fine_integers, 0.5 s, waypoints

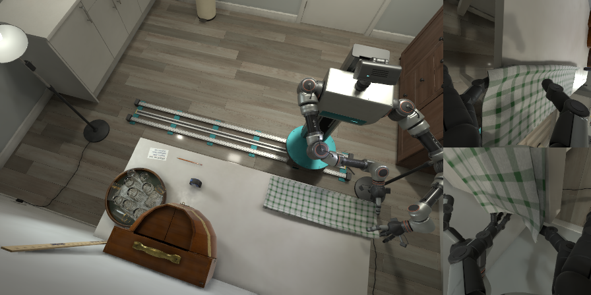R 575 309 811, 71 34 -62, -70 23 -68, 61, tips 0 -43 145, 23 103 129, 0 36 146, -23 103 129. L 719 297 817, 34 -63 -70, 0 -74 67, 77, tips 0 51 145, 23 -103 129, 0 -44 146, -23 -102 129. Base. Camera 1072 -429 2272, -37 -15 -92, -31 95 -3
57459,30913,81065,-15231,16631,-3242,6127,0,-4278,14497,2303,10253,12903,0,3619,14635,-2303,10254,12929,71871,29664,81710,23790,1670,4174,7706,0,5112,14491,2303,-10252,12918,0,-4364,14622,-2303,-10235,12884,0,0,0

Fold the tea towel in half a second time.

57022,31006,80797,-15228,16631,-3241,4487,0,-3417,14500,2303,10258,12898,0,2718,14641,-2303,10213,12881,71853,30159,81389,23795,1668,4169,6187,0,4420,14491,2303,-10281,12892,0,-3440,14623,-2303,-10159,12962,0,4,0
